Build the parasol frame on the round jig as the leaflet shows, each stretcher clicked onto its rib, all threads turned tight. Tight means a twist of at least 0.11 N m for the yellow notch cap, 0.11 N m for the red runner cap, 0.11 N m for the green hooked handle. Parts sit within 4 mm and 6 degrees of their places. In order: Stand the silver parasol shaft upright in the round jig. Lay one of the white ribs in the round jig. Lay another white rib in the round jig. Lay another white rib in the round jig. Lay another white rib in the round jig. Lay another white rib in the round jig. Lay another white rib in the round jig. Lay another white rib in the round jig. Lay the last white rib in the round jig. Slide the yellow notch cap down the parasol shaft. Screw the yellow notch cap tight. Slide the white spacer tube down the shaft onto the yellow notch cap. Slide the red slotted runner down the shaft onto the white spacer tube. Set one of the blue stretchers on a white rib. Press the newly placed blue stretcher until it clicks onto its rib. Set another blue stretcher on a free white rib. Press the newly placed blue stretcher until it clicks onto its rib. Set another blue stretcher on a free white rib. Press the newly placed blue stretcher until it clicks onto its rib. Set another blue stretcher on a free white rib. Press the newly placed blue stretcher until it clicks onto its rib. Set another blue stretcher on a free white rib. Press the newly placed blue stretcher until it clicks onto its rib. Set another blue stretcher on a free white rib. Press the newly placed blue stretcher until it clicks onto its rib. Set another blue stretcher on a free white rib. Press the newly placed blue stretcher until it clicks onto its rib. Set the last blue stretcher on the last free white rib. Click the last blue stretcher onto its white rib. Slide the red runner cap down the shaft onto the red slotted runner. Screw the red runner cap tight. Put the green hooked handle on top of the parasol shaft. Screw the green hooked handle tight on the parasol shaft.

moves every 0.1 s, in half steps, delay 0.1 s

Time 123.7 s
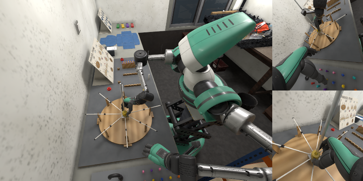C547 R478683374469591471432500574020t514523624i515570625m507545563r490542556l478542551e506630452 L523664297500600500568500427096t515512623i521394624m504394625r488393622l472396602e620610273

Rm500498508r500498505l501498506
R498498501500488500500t501498500i500503500m500500506l500499503
R497498503500466500500m500500502r500500502
R493498505500438500500m500500502r500500502l500500502
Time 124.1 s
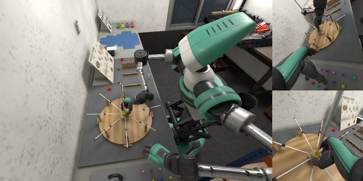C547 R477683374470591470428500569021t515522624i515572625m507543572r490540562l478540557e506630453 L523664297500600500568500427096t515512623i521394624m504394625r488393622l472396602e620610273

R491496505500412500500m500500502r500500502e520478608
R491496505500396500500r500500502e531478621
R493498505499390498500r500500502e538484610
R493498503499398498500r500500502l501499501e533484575
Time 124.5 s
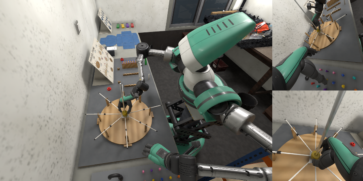C547 R477683374495591459401500511022t515521624i515574625m507543574r490540564l478540558e510626473 L523664297500600500568500427096t515512623i521394624m504394625r488393622l472396602e620610273

R491494499498416501500e522474545
R493496498496430501500e511474517
R495500498498434501500
R493496498498438501500
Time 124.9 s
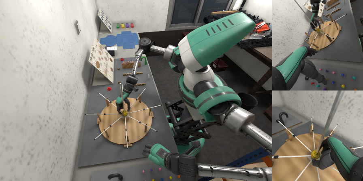C547 R477683375519591464412500453023t515521624i515574625m507543574r490540566l479539559e514622483 L523664297500600500568500427096t515512623i521394624m504394625r488393622l472396602e620610273

R492498497500440500500
R494498496500438500500e488562481
R495498493500428500500e486588463
R496502495500414500500e478580431
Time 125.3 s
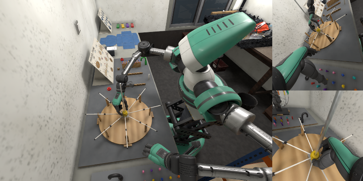C547 R476682374534591477442501418023t515521624i515574625m507543574r490540566l479539559e513627481 L523664297500600500568500427096t515512623i521394624m504394625r488393622l472396602e620610273

R497500493497402499500
R500502489497396499500
R500500489498402501500t500502500i500497500
R502502493501420502500t500503500i501497500
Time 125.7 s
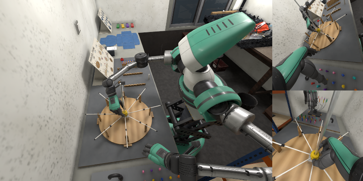C547 R475682373542591503509499400023t515521624i515574625m507543574r490540566l479539559e507639460 L523664297500600500568500427096t515512623i521394624m504394625r488393622l472396602e620610273

R501502497501442502500t500499500i500501500
R501500502503470501500t500503500i500496500
R499498503503490501500
Ri500494500
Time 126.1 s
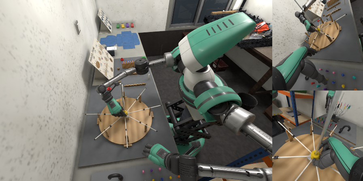C547 R476683373538591517543499410019t515523624i515571625m507543574r490540566l479539559e507638439 L523664297500600500568500427096t515512623i521394624m504394625r488393622l472396602e620610273

R501500502501500502500t500503500
Rt500503500i500501500
hold
Rt500499500i500498500
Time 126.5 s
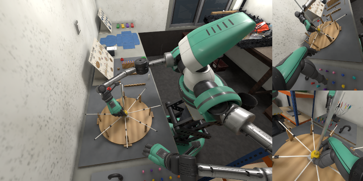C547 R476683373538591518543500410015t515527624i515570625m507543574r490540566l479539559e507638439 L523664297500600500568500427096t515512623i521394624m504394625r488393622l472396602e620610273

R500500500t500504499i501492499m500500499r500501499l500500499
Rt500505499m500500497r500500497l500500497
R498500501500506500500i501492498
R499500503500526500500t501506499m500500497r500500497l501500497e495500553
R498500507500552500500m500500497r500500497l501501498
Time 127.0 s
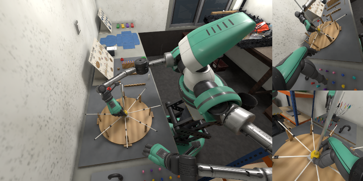C547 R476683373538591517542500409014t515527624i515567625m507543571r490540564l479539557e507638439 L523664297500600500568500427096t515512623i521394624m504394625r488393622l472396602e620610273

R500500511500580500500t501508498i501492498m500500497r500500497l501501498
R500500511500598500500t501510498i501490498m500500497r500500497l500500498e521502648
R502500512498606501500t500511497i501488497m500500497r500500497l500500498e530484640
R504500509498604501500t501513497i502486497m500500497l500500498e534460616
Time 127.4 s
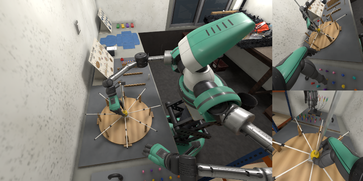C547 R475683374541591497491501400013t516527624i516567625m507543568r490540560l479540554e508639464 L523664297500600500568500427096t515512623i521394624m504394625r488393622l472396602e620610273

R505500507498588501500m500500497r500501498l500501498e526450580
R504500505498572501500m500501498e519452549
R506500504499564498500i501487496m500501498
R508500503499562498500t502514496r499501499l500501499e508458514
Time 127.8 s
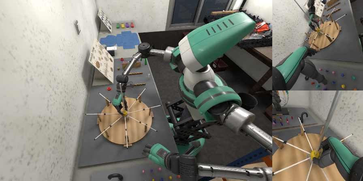C547 R476683375530591472432499427013t515527624i516566625m507544564r491541558l479541552e514630482 L523664297500600500568500427096t515512623i521394624m504394625r488393622l472396602e620610273

R507502502499564498500
R507502502500566500500
R506502500500572500500t502513497m500501500r500502499
R508502499502588499500e477510451
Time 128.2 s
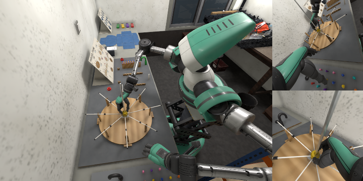C547 R476683375514591461406499465013t515528624i515567625m507544563r490541557l478542551e515625484 L523664297500600500568500427096t515512623i521394624m504394625r488393622l472396602e620610273

R507500497500602500500e466508417
R509500495500610500500e462512390
R508500493500608500500e467520375
R506500493502588499500e479520390
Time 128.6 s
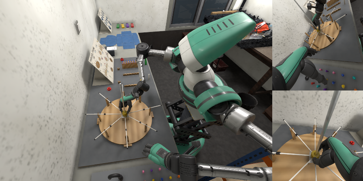C547 R477683375485590460406500534014t514527624i515566625m507545563r490543556l478542551e509627470 L523664297500600500568500427096t515512623i521394624m504394625r488393622l472396602e620610273

R504500494502562499500t502510498i501491498e490518418
R501500497502534499500t501503500i500497500
Rt501499500i500501500
Rt501499500
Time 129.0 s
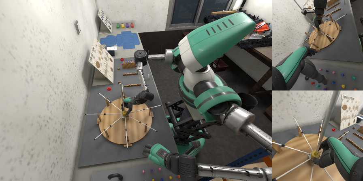C547 R477683374468590470431500573014t514527624i515567625m507545563r490543556l478542551e506631453 L523664297500600500568500427096t515512623i521394624m504394625r488393622l472396602e620610273

Rt501498500i500502500
Rt501498500i500502500
hold
hold
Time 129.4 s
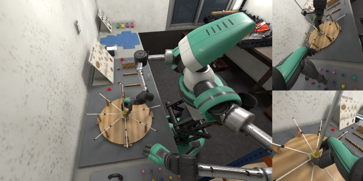C547 R477683374468590471432500573018t514524624i515569625m507545563r490543556l478542551e506631453 L523664297500600500568500427096t515512623i521394624m504394625r488393622l472396602e620610273

Rm500499505r500499502l500499501
Rm500498507r500498506l501498505
Rm499498508r500499504l500498504
Rm499500503r500497504
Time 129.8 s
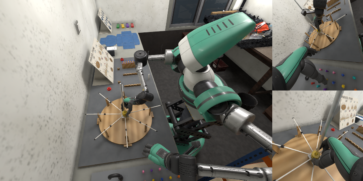C547 R477683374468590471432500573018t514524624i515570625m507543569r490541560l479540554e506631453 L523664297500600500568500427096t515512623i521394624m504394625r488393622l472396602e620610273

Rm500500502r500498504l501498503
R500500500500496500500t500497500i500503500m500500502l501499503
R498498501500476500500m500500502
R497496503500450500500m500500502r500501501l500500501
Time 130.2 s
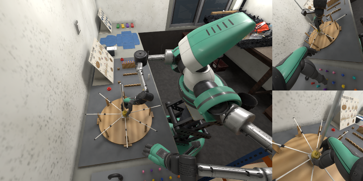C547 R477683374470591470430500571020t514522624i515572625m506543572r490539564l479538558e506631453 L523664297500600500568500427096t515512623i521394624m504394625r488393622l472396602e620610273

R496496506500422500500m500501502r500501501l500500501e515478595
R493498505499402498500r500501501
R493498505499392498500r500500501l500501501e536484617
R493498503500392500500r500500501e536484589
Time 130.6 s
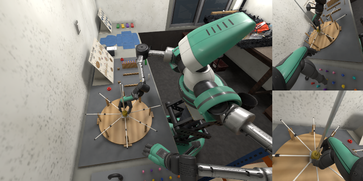C547 R477683374492591459402500519023t514521624i515574625m506544574r490540565l479538559e509628470 L523664297500600500568500427096t515512623i521394624m504394625r488393622l472396602e620610273

R492496501498408501500e527474558
R493494498496424500500e514472527
R493498498497432499500
R490496497498436501500
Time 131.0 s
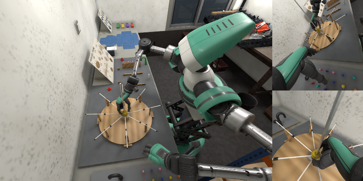C547 R477683374518591463410500456023t514521624i515574625m506544574r490540566l478539559e514623483 L523664297500600500568500427096t515512623i521394624m504394625r488393622l472396602e620610273

R492498497498440501500
R494498496498440501500e492550486
R496498495500434500500e486578469
R496500495500420500500e480580443
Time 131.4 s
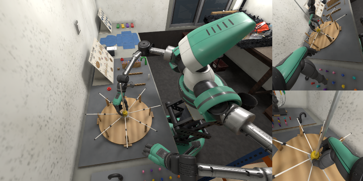C547 R476682374533591474438500422023t514521624i515574625m506544574r490540566l478539559e513627481 L523664297500600500568500427096t515512623i521394624m504394625r488393622l472396602e620610273

R497502493500406500500
R498500490498398501500
R503502490498398501500t500502500i500497500
R502502493500414500500t501503500i501496500
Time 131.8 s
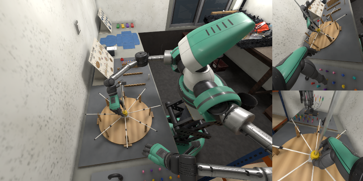C547 R476683374542591500502500400023t514521624i515574625m506544574r490540566l478539559e508639464 L523664297500600500568500427096t515512623i521394624m504394625r488393622l472396602e620610273

R500502496500434500500t500501500i500498500
R500500500501462502500t500504500i500495500
Rt500504500
Rt500504500i500495500
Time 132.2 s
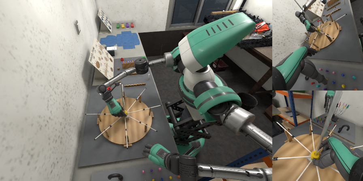C547 R476683373539591516541499409018t515524624i515569626m506544574r490540566l478539559e507638441 L523664297500600500568500427096t515512623i521394624m504394625r488393622l472396602e620610273

Rt500504500
Rt500502500i500496499
Rt501507498i501490497m500500498r500500498l500500499
Rt501512497i502486496m500500497r500500497l501500497
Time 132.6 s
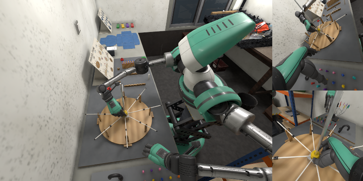C547 R476683373538591516541499409015t515526625i515568626m506544574r490540566l478539559e507638440 L523664297500600500568500427096t515512623i521394624m504394625r488393622l472396602e620610273

R501500502500502500500t501513496i502486496m500500497r500500497
R499500503500520500500t501514496i502486496m500500497r500500497l501501497e497498536
R498502505500542500500m500500497r500500497
R499500509500570500500t502513497m500500497r500500497l500500498
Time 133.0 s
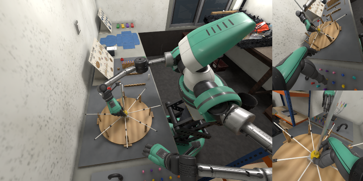C547 R476683373539591513532500405013t515527624i515566625m506544570r490540562l479540556e507638443 L523664297500600500568500427096t515512623i521394624m504394625r488393622l472396602e620610273

R500500511500592500500i502486496m500500497r500500497l500500498e515506644
R500502511500602500500e527490642
R502502510500604500500m500500497r500501497l500501498e531470621
R505500509500592500500e527452588
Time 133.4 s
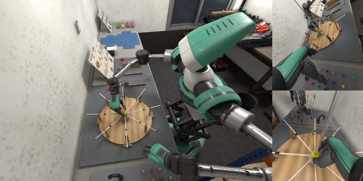C547 R475683374539591487467500405013t515527624i516566625m507544567r490540559l479540553e509638470 L523664297500600500568500427096t515512623i521394624m504394625r488393622l472396602e620610273

R507500506498576501500m500500497l500501498e522450556
R506500504498566501500m500501498r499501499e515450533
R508502503500562500500
R508502503499564498500e502474506
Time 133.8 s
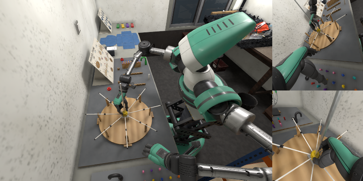C547 R476683375525591468422499437013t515527624i516566625m507545563r490541557l478541551e514628483 L523664297500600500568500427096t515512623i521394624m504394625r488393622l472396602e620610273

R507502502499566498500m500500499r500501499l500501500
R509502501500568500500
R508502499502582499500
R509502496502598499500e469512430
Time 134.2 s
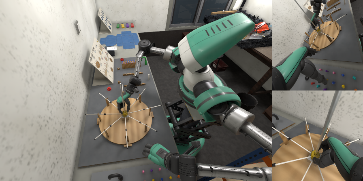C547 R476683375507591459402499481013t515527624i516566625m507545563r490542556l478542551e514626483 L523664297500600500568500427096t515512623i521394624m504394625r488393622l472396602e620610273

R509500495500608500500e462510397
R508500493500610500500e465514376
R508500493502594499500e477520385
R506500493502570499500t503512497i502488497r500501500e488518408
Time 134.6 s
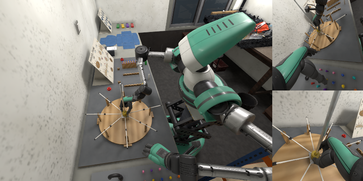C547 R477683374477590464416500554014t514527624i515566625m507545562r490542556l478542551e507629465 L523664297500600500568500427096t515512623i521394624m504394625r488393622l472396602e620610273

R503500497502542499500t502505499i501495499
Rt500499500i500500499r500499500
Ri500501500r500499500
Rt501498500i500501500
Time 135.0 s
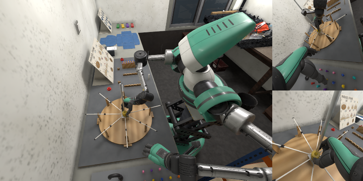C547 R477683374468590471432500573016t513526624i515568625m507545562r490542556l478542551e506631453 L523664297500600500568500427096t515512623i521394624m504394625r488393622l472396602e620610273

Rt501498500i500501500
Ri500501500
R502500499
hold
Rt500499500m500499502r500500502l500499501
hold
Rt500498500i500501500
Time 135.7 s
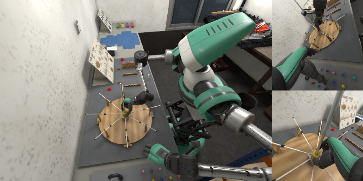C547 R477683374469591471432500573018t514524624i515569625m507544563r490542557l478542551e506631452 L523664297500600500568500427096t515512623i521394624m504394625r488393622l472396602e620610273

R499498503500482500500t500497500i500502500
R497498503500458500500i500502500m500500502l501500501
R494496507500430500500t501498500i500502500m500500504r500500502e512480587
R492498507500408500500m500500506r500499505l500500503e524478613
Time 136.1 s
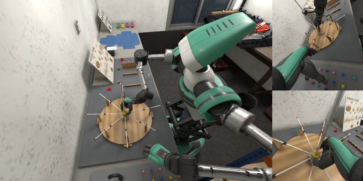C547 R477683374473591468422500563021t514521624i515571625m507544565r490542558l478541552e506630458 L523664297500600500568500427096t515512623i521394624m504394625r488393622l472396602e620610273

R491496505498394501500i500501500m500500506l500498505e534482617
R493498503499390498500i500501500m500500505r500499505e537486602
R494498500499404498500r500499503e529480564
R491496499498422501500m500500502r500500502l501500502
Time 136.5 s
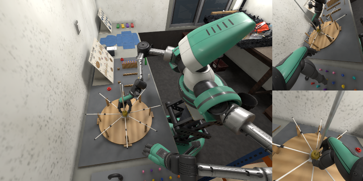C547 R477683375502591459400500495023t515520624i515573625m507543572r490541564l478539557e512626479 L523664298500600500568500427096t515512623i521394624m504394625r488393622l472396602e620610273

R493496498498430501500r500500501e508476514
R493498498497434499500
R490496497497438499500l500500501
R492496497498440501500e492540486
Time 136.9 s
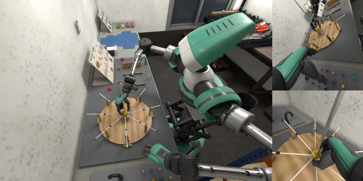C547 R477683375523591466417501444023t515520624i515573625m507543574r490540566l479539559e514622483 L523665297500600500568500427096t515512623i521394624m504394625r488393622l472396602e620610273

R496500495498438501500e488568475
R498500494500424500500e484582453
R498502494500408500500
R496502491498398501500
